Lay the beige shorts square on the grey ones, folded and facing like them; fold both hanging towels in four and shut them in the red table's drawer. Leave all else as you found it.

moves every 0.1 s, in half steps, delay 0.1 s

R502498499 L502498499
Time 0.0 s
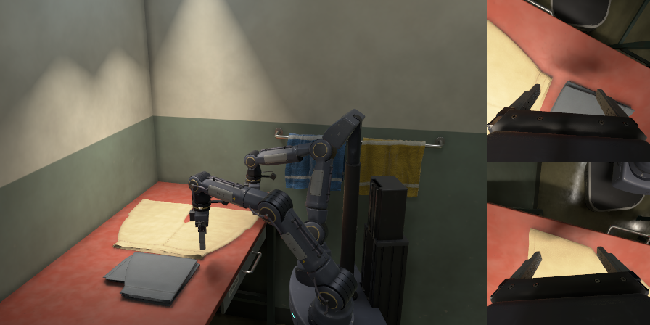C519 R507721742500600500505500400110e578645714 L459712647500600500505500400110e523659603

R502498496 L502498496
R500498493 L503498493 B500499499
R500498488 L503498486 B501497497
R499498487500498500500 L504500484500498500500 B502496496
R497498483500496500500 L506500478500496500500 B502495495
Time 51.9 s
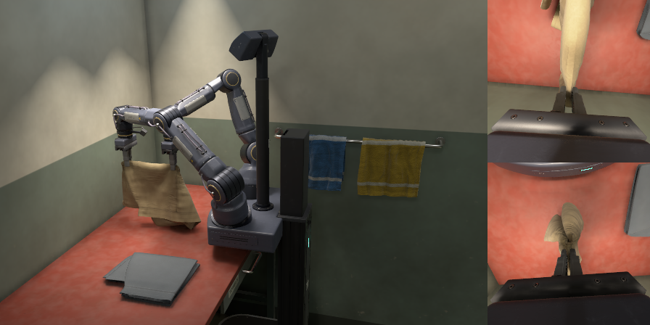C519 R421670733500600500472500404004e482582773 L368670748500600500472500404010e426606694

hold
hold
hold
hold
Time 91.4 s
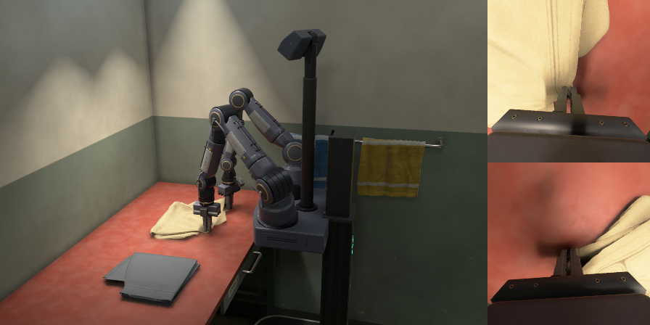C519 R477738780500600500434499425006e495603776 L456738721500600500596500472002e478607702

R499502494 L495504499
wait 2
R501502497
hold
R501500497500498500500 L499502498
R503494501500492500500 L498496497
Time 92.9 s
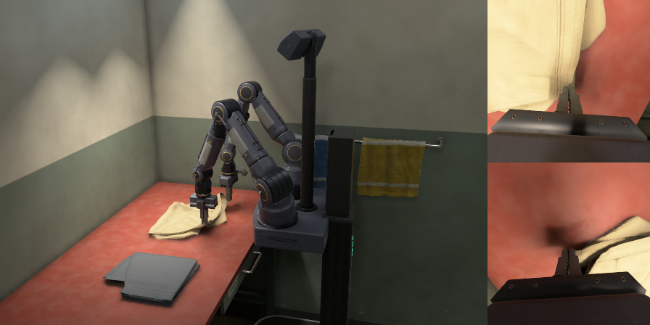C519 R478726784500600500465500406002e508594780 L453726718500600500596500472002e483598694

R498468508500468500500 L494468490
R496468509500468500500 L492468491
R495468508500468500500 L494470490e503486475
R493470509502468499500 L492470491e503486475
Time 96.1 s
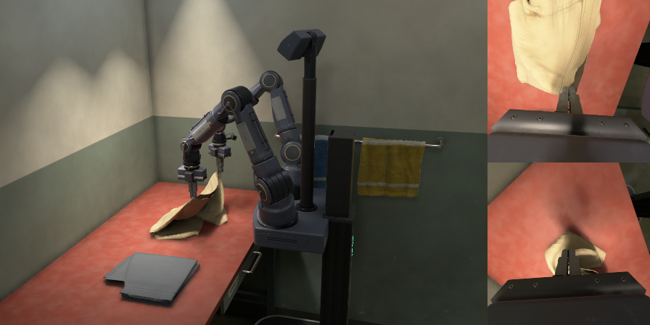C519 R467691789500600500576500434002e531586788 L444691710500600500596500472002e494584673

R499452498500466500500 L501454490
R501452497500470500500 L503454489
R502450499500476500500 L503450489
R505450497500484500500 L504448488
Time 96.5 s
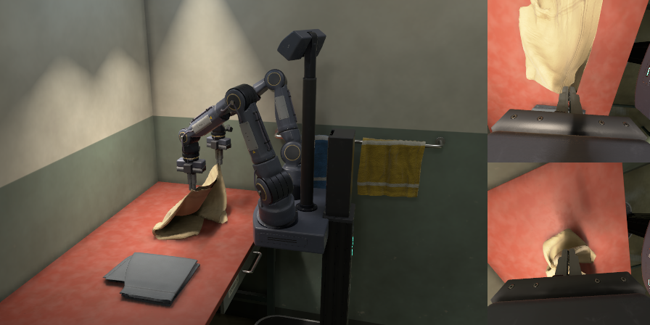C519 R467681789500600500589500453002e536585787 L443682708500600500596500472002e498581667

R507448496500490500500 L507448489
R510446494500492500500 L510446489
R514444492500494500500 L513444490
R515442491500494500500 L516444488
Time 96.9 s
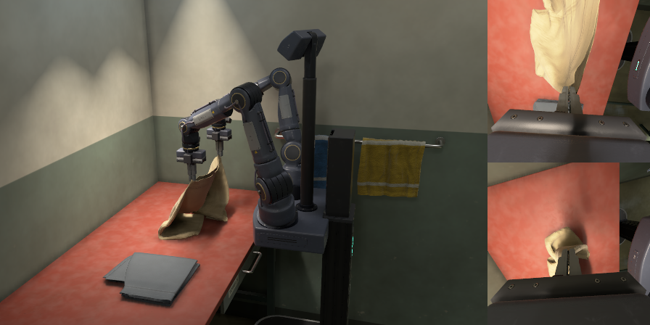C519 R468670789500600500592500460002e542583786 L445671706500600500596500472002e503579661

R518442491500494500500 L518442487
R522440489500492500500 L520442486
R523442488500492500500 L521442488
R523442488500494500500 L523442488
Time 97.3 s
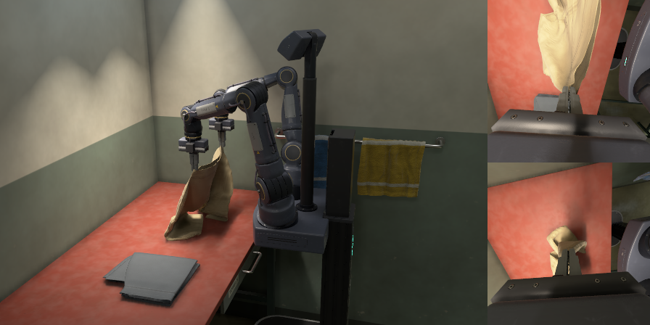C519 R472658787500600500594500465002e549582784 L448659703500600500596500472002e507578654

R523442488500494500500 L523442488
R525444487500494500500 L525444487
R525444487500494500500 L525444487
R528446488500494500500 L527446486
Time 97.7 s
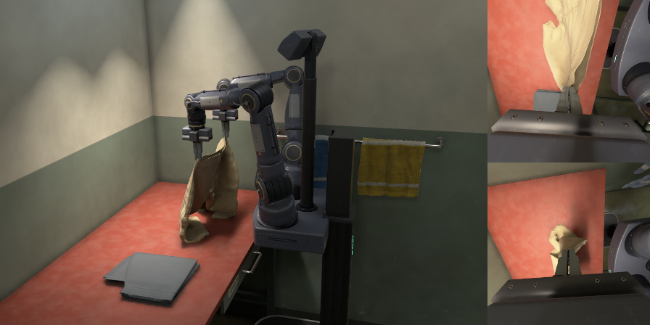C519 R477646785500600500595500469002e556581783 L453646701500600500596500472002e511578648

R528448488500494500500 L525450487
R526450489 L526452489
R529452490 L528452488
R532454490 L531452486
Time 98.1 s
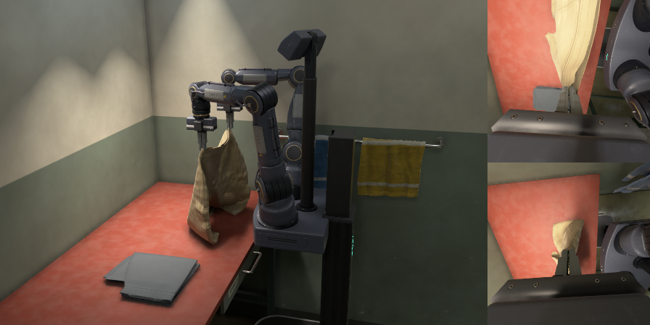C519 R482635782500600500596500472002e561581782 L458636699500600500596500472002e514578642

R535452488 L534452487
R537452487 L536452486
R537454487 L537454487499500498500
R538456489 L539456488
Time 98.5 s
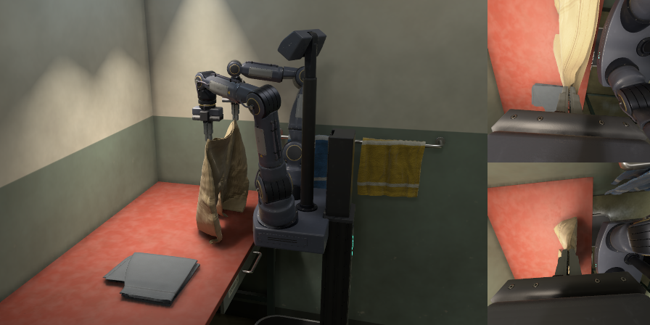C519 R489626780500600500596500472002e567582781 L465626696500600500596500472002e516579637

R542456489 L542456489
R544456488 L543458486
R541458487 L543458486
R535466488 L535466488
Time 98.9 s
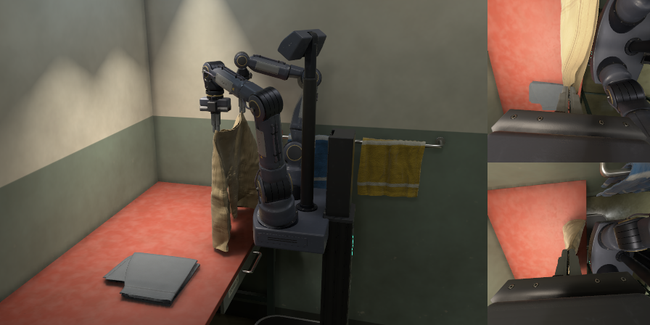C519 R498617778500600500596500472002e573583781 L473617694500600500596500472002e517580632

R525476492 L525476492
R514488496 L514488496
hold
hold
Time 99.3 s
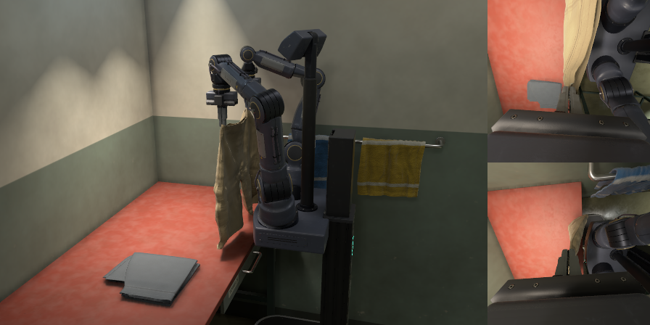C519 R502613777500600500596500472002e575583780 L478613692500600500596500472002e518581631

hold
R502498499
hold
hold
